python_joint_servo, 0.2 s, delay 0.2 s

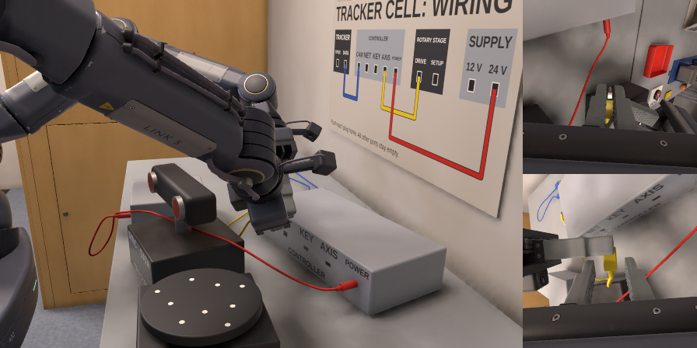R joints 13 36 23 97 21 28 -11, 561 -53 147, 34 68 -66, 4 -71 -71, 34. L joints 6 55 35 70 -6 52 17, 589 -40 143, 3 -70 -71, 0 -71 70, 8. Torso joints 523. Base. Camera 383 -676 415, 24 92 -30, 97 -25 0
right.servo_j([0.235, 0.625, 0.409, 1.698, 0.361, 0.491, -0.196])
right.gripper.move(0.034)
left.servo_j([0.112, 0.965, 0.606, 1.223, -0.100, 0.905, 0.288])
left.gripper.move(0.008)
torso.move(0.523)
base.move(0.000, 0.000, 0.000)

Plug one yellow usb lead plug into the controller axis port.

right.servo_j([0.225, 0.640, 0.405, 1.693, 0.359, 0.478, -0.192])
right.gripper.move(0.000)
left.gripper.move(0.000)
